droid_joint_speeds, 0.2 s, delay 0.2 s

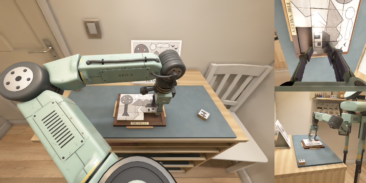R joints -56 109 69 136 -110 -89 6, 548 -96 57, 14 0 -99, 99 0 14, 46. Torso joints 595. Base. Head 0 45. Camera 237 0 467, 71 0 -70, 0 -100 0

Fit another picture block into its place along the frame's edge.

[-0.01, 0.04, -0.13, 0.01, -0.12, -0.06, -0.03, 0.62, 0.000, 0.000, 0.000, 0.00, 0.00, 0.00]
